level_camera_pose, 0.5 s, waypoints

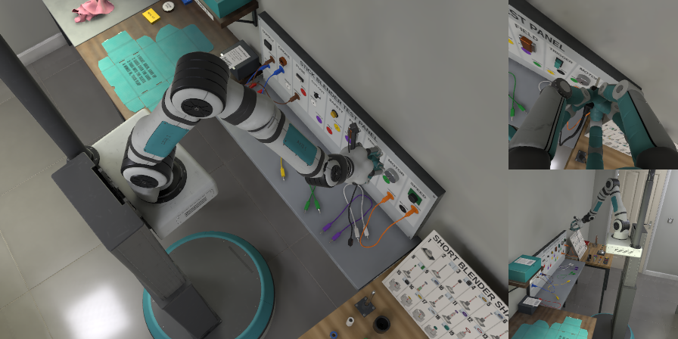R 239 1237 644, 61 66 44, 39 23 -89, 5, tips 0 -9 140, 8 -2 139, 6 7 140, -3 13 142, -12 -9 143. Base. Camera 1692, -6 89 45, 100 7 0
R560809411561566544539523411005t500500500i500500500m500500500r500500500l500500500 B500500500

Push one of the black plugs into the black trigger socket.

R559824396562566543538523411002t500512492i482506485m487483484r510477481l524514480
